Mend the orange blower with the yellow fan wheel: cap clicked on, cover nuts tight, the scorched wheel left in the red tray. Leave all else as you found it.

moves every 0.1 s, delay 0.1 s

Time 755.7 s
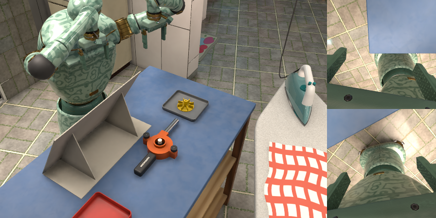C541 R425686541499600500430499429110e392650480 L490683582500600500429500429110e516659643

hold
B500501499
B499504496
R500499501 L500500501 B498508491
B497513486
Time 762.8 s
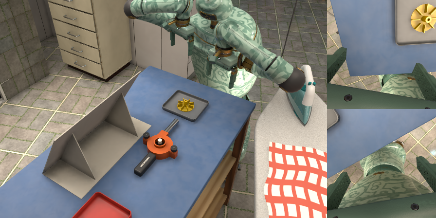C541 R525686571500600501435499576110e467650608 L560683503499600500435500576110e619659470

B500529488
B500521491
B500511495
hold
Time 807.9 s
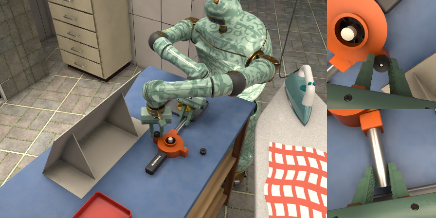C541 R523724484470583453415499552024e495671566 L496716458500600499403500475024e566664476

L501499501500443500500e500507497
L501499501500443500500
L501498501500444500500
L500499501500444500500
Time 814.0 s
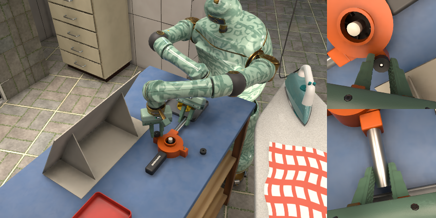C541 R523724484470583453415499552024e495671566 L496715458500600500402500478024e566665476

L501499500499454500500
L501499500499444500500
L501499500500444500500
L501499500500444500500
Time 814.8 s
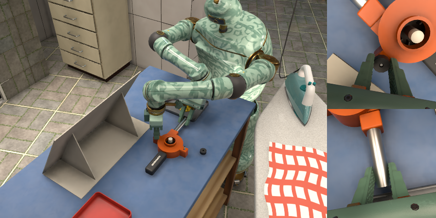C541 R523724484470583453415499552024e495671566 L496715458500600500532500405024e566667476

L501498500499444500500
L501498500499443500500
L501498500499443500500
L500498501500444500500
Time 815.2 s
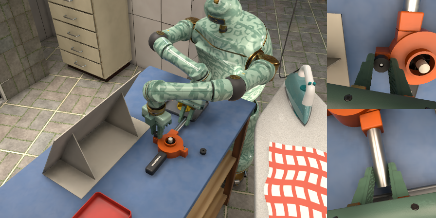C541 R523724484470583453415499552024e495671566 L496715458500600499587500450024e566669475

L501498500500444500500
L501498500500444500500
L501498500500444499500
L501498501500443499500
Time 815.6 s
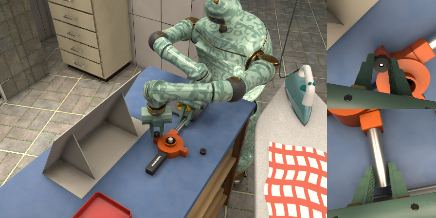C541 R523724484470583453415499552024e495671566 L496715458500600499596501530024e566670475

L501498501500443500500
L501498500500444500500
L501498500500444500500
L501498500500443499500
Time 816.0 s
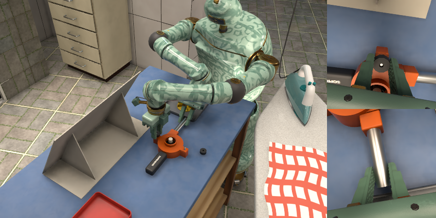C541 R523724484470583453415499552024e495671566 L496715458500600499533501594024e566672474

L501498501500443500500
L501498501500443500500
L501498500500448500510
L500498500500467500509
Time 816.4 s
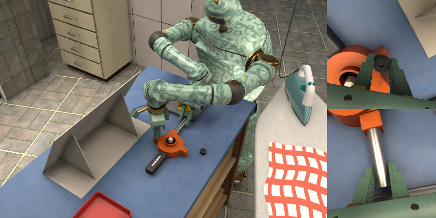C541 R523724484470583453415499552024e495671566 L496715458500600499463501593034e566673474

L500499501500488500500
hold
L501499501500504500500
L501499501500522500500
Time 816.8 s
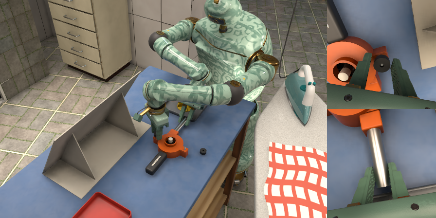C541 R523724484470583453415499552024e495671566 L496715458500600499458501591033e566673474

L500499501500542500500
L500500501500553500500
L501499501500554500500
L501499500500554500500
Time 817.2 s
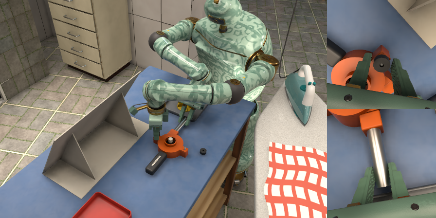C541 R523724484470583453415499552024e495671566 L496715458500600499522501597033e566672475

L500499500500554500500
L500499501500555500500
L500499501500554500500
L501499501500554500500
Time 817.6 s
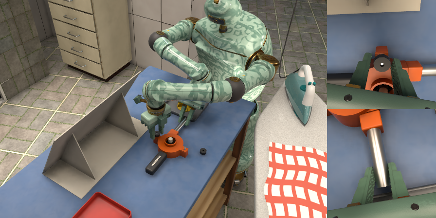C541 R523724484470583453415499552024e495671566 L496715458500600499585500552033e566670475

L500499501500554501500
L500499501500554501500
L501499500500554500500
L501499501500554500500
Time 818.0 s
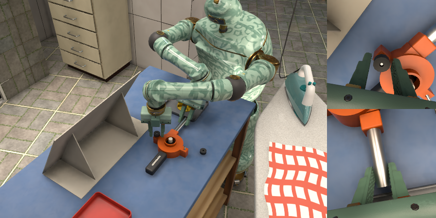C541 R523724484470583453415499552024e495671566 L496715458500600499597500476033e566668475

L500499501500554500500
L500499500500554501500
L500499500500554501500
L501499500500554500500
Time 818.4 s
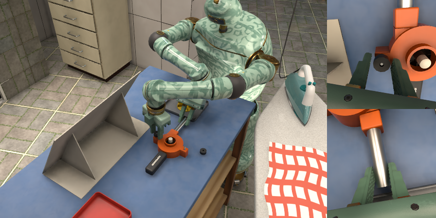C541 R523724484470583453415499552024e495671566 L496715458500600499542499409033e566666476

L501499501500554500500
L500499501500554500500
L501499500500554500500
L500499501500554500500
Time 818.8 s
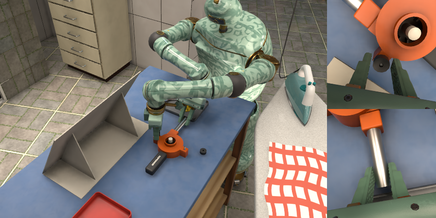C541 R523724484470583453415499552024e495671566 L496715458500600499474499404033e566665476

L501499501500553500500
L500499500500554500500
L501499500501554500500
L501500501501554500500
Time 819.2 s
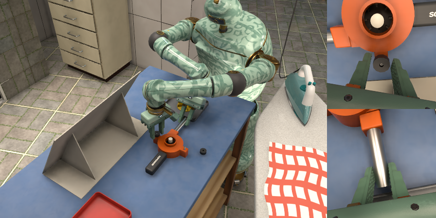C541 R523724484470583453415499552024e495671566 L496715458500600499413500451033e566664477

L501499501500554500500
L500499500500554500500
L500499500500550500500
L500499501500532500500
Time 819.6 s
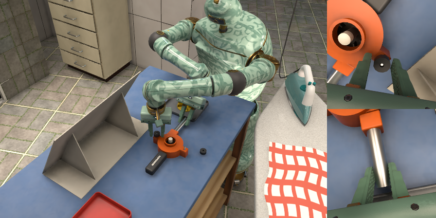C541 R523724484470583453415499552024e495671566 L496715458500600499403501526033e566663477

L501499501500512500500
L501499501500502500500
L500499500500500500467
L500499500
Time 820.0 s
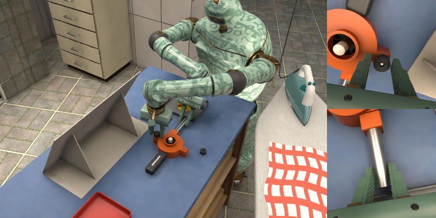C541 R523724484470583453415499552024e495671566 L496715458500600499407501536025e566663477

hold
hold
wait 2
L501500501500478500500
L501500501500456500500e501506497
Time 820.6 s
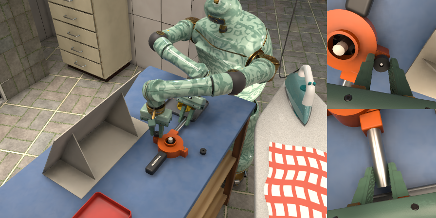C541 R523724484470583453415499552024e495671566 L496715458500600499403500525024e566663477

L501500501500447500500
L501500500500446500500
L501500501500446500500
L500499500500447500500
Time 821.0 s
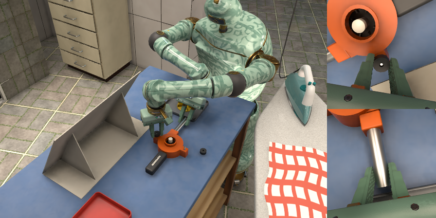C541 R523724484470583453415499552024e495671566 L496715458500600499414500450024e566665476

L500499500500447500500
L501500500500447500500
L501499501500446500500
L501499501500446499500
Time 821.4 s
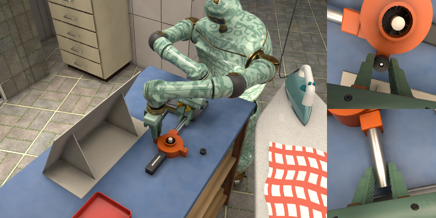C541 R523724484470583453415499552024e495671566 L496715458500600499474499403024e566666476

L501499501500447500500
L501499500500447500500
L501499500500447499500
L500499500500446499500
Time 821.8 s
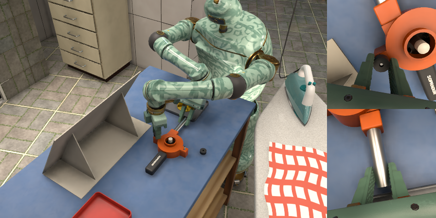C541 R523724484470583453415499552024e495671566 L496715458500600500550500413024e566667475

L501499500500446500500
L501499500499447500500
L501499500499447499500
L501499500500446500500
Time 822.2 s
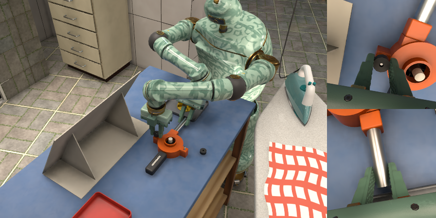C541 R523724484470583453415499552024e495671566 L496715458500600499599500484024e566668475

L501499500500446500500
L501499500500447499500
L501499500500446499500
L501499500500446499500
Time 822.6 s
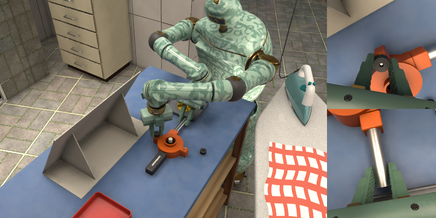C541 R523724484470583453415499552024e495671566 L496715458499600499581501559024e566669475

L501499500500447499500e498507500
L501499500500447499500
L501499500500447500500
L501499500500446500500
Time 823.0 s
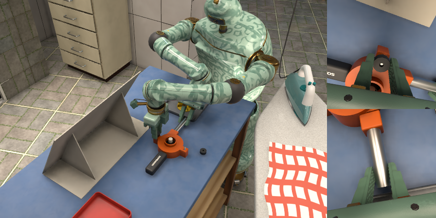C541 R523724484470583453415499552024e495671566 L496715458500600499526501597024e566672474

L501499500500446500500
L500498500500450500500
L500494501499468500500
L501490501
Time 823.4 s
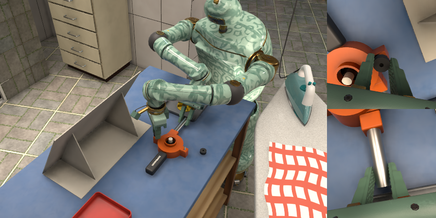C541 R523724484470583453415499552024e495671566 L496714458500600499461501592024e565673475

L501486501500499500500
L500485501
L500490501
hold
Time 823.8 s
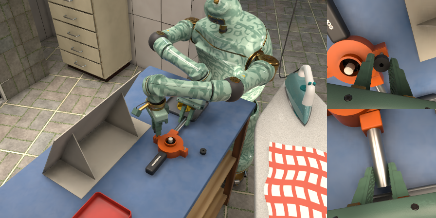C541 R523724484470583453415499552024e495671566 L496709458500600499460501591024e565670476

hold
L512492500500502500500
L525486499500505500500
L540488497500507500500
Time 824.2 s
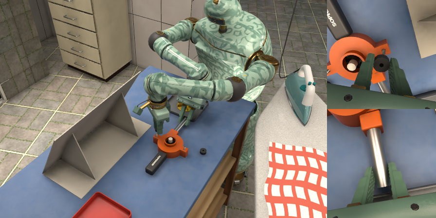C541 R523724484470583453415499552024e495671566 L502706458500600498464501593024e570669472

L551494497500508499500
L557498497500509499500
L558499497501509499500
L558501497501509499500
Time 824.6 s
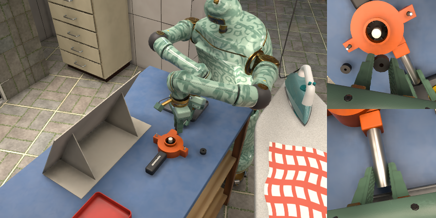C541 R523724484470583453415499552024e495671566 L525705456500600498476502597024e593669461

L556505497501509499500
L554513498501509499500
L548522498501509499500
L534532499500508499500
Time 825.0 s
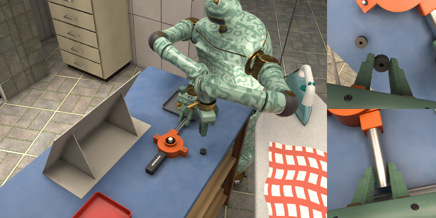C541 R523724484470583453415499552024e495671566 L546712455500600499489501599024e615674458

L518536500500506499500
L507530501500504499500
L502520501500501500510
L501510501500500500503
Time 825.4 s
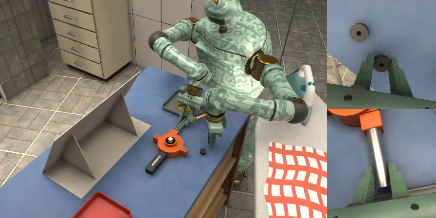C541 R523724484470583453415499552024e495671566 L549723455500600499493501600035e620681457

hold
L500500500500500500503
L500499500
hold
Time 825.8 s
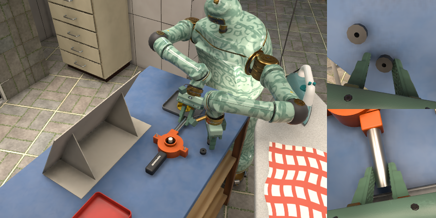C541 R523724484470583453415499552024e495671566 L549724455501600499493501600036e621681457

hold
hold
L500499503
L500499506
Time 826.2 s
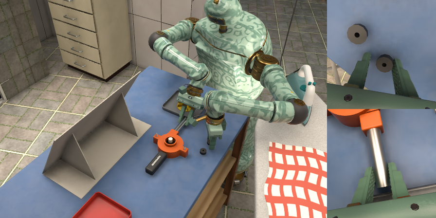C541 R523724484470583453415499552024e495671566 L549724456501600499493501600036e621681457

hold
hold
hold
L499483501500504500504
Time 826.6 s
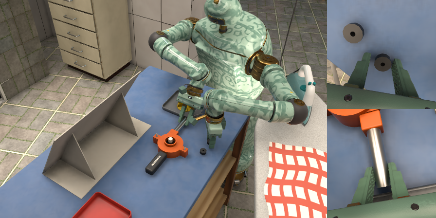C541 R523724484470583453415499552024e495671566 L549724457501600499493501600036e620681457

L495466500500508500513
L481459498500514500500
L466464496500518500510
L454475494500520500500
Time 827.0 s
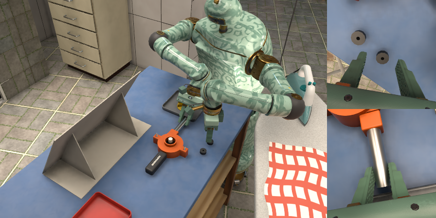C541 R523724484470583453415499553024e495671566 L541710456500600499512501599059e611673458

L448486492500521500509
L445494492500521500500
L447498492499520501506
L454499493499517501500
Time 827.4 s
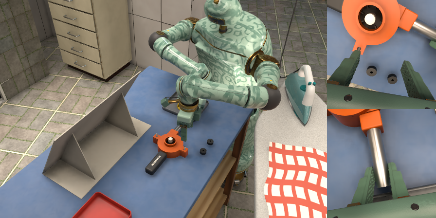C541 R523724484470583453415499552024e495671566 L519706452501600500541500591074e589667463

L465500495499513501500
L480500497499508501500
L493500499
hold
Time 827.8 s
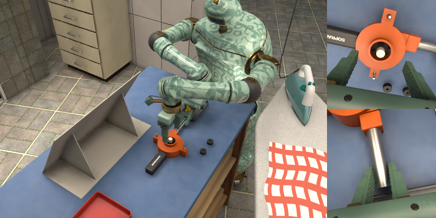C541 R523724484470583453415499552024e495671566 L509706450501600499552500585074e578666468

hold
L499511500500500500488
L499522500500501500500
L500525500
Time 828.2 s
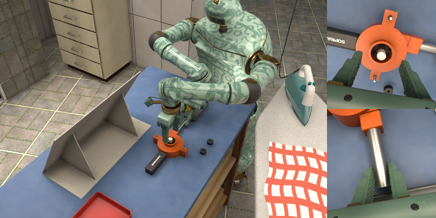C541 R523724484470583453415499552024e495671566 L509711450501600499553500585062e578669467

L500519500
L500510500
hold
hold
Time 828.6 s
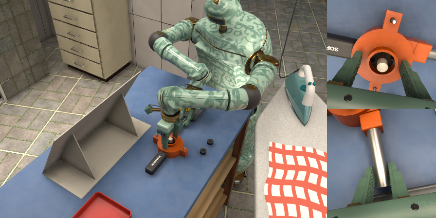C541 R523724484470583453415499552024e495671566 L509716450501600499553501585062e579672466

L501499501499500500460
L501499501499500500460
L500499501500500500460
L500499501500500500490
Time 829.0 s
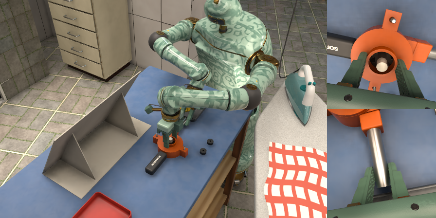C541 R523724484470583453415499553024e495671566 L509716450501600498553501585047e579672466

L500499501500500500490
L501499500500500500490
hold
hold
hold
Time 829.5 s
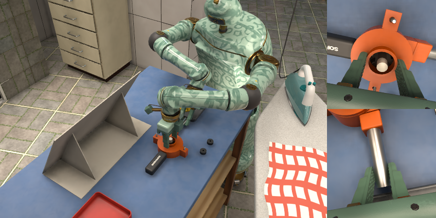C541 R523724484470583453415499553024e495671566 L509716450501600498553501585047e579672466

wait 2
L500483501
L502468499500498501500
L510468488500486501500
L519479474500474500500
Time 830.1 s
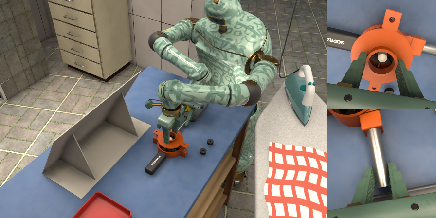C541 R523724484470583453415499552024e495671566 L511707448500600498546502589047e580667467

L526490465500469500500
L528497463500468500500
L529503463500468500500
L527509464499468500500
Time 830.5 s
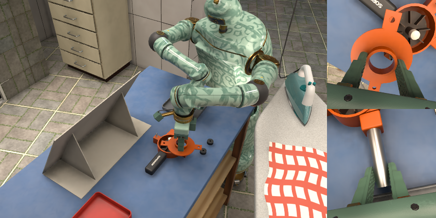C541 R523724484470583453415499553024e495671566 L522705433500600499501501600047e586667464

L523519469499468500500
L518529477500470500500
L511533487500476500500
L505530495499483500500
